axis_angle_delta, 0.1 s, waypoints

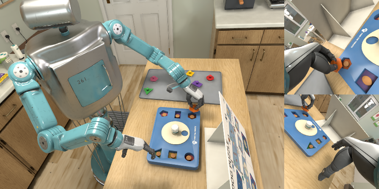R 542 -74 162, 0 0 -100, 70 71 0, 96, tips 15 -12 123, 21 106 124, 4 106 125. L 503 343 81, 0 0 -100, -94 -34 0, 7, tips 16 -35 123, 24 -57 125, 7 -57 125. Base. Camera 931 -263 883, -60 41 -68, 66 74 -14

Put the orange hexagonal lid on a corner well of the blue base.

right position: 0.0 0.0 0.0; thumb: 0.0 0.0 0.0
left position: 0.7 -2.5 -1.4; rotation: 0.00 0.00 1.00 2.0; gripper: 0.0; thumb: 0.2 -1.4 -0.5; index: -0.2 0.7 -0.3; middle: 0.0 0.7 -0.3
base: 0.0 0.0 0.0
